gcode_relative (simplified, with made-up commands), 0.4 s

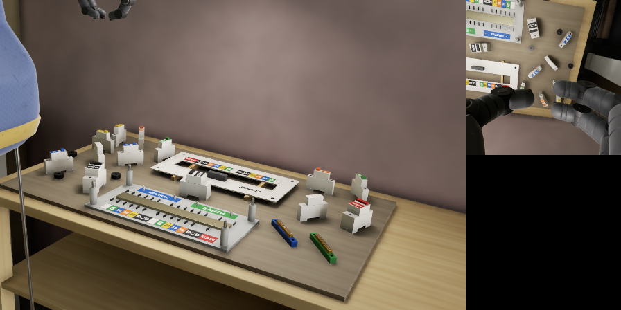R 692 57 436, 0 0 -100, 0 100 0, 21, tips 0 -23 159, 15 21 160, -15 21 160. Base. Camera -533 -772 598, 89 32 -33, 37 -93 8

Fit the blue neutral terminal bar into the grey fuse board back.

G91 G1 X-2.2 Y-9.1 Z0.1 A0.0 B0.1 C0.8 S20.7
M100 (base) -0.1 -0.3 -0.1
